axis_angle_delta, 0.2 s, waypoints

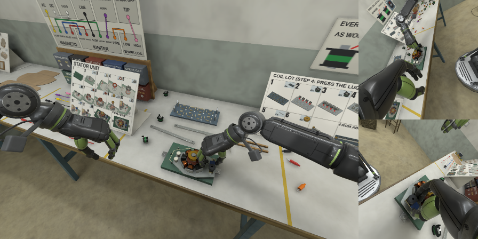R 458 -75 864, 2 0 -100, -11 99 -1, 30, tips 14 21 124, 22 72 125, 6 58 119, -10 41 64, -22 39 59. L 360 251 1006, -1 1 -100, -36 93 1, 24, tips 15 -27 124, 24 -66 125, 6 -66 126, -10 -41 66, -21 -39 60. Base. Head 6 41. Camera 106 5 1383, 75 8 -66, 10 -100 0

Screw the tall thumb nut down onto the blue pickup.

right position: -0.5 0.9 -0.2; rotation: 0.02 0.02 1.00 26.0; gripper: 3.9; thumb: -0.1 0.4 0.0; index: 0.2 -0.4 0.0; middle: 0.2 3.0 0.8; ring: 0.0 0.0 0.1; little: 0.0 0.0 0.0
left position: 0.0 0.1 0.0; rotation: -0.96 -0.26 -0.11 0.1; gripper: 2.4; thumb: 0.0 0.1 0.0; ring: 0.0 0.0 -0.1; little: 0.0 0.0 0.0
base: 0.0 0.0 0.1
head: 0.1 0.0
